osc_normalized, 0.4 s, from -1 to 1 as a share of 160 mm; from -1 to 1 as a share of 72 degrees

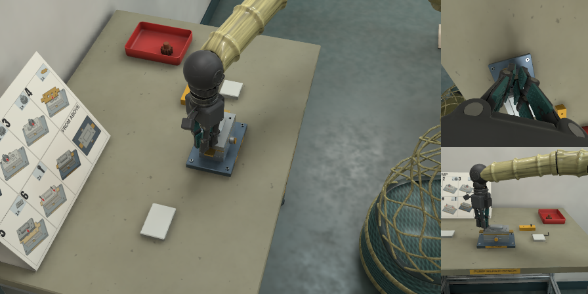R 890 135 96, -1 0 -100, 61 -79 -1, 9. Camera 931 1039 1132, -5 -65 -76, -100 8 0

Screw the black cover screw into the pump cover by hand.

[-0.028, 0.031, 0.005, 0.005, -0.003, 0.244, 0.57]
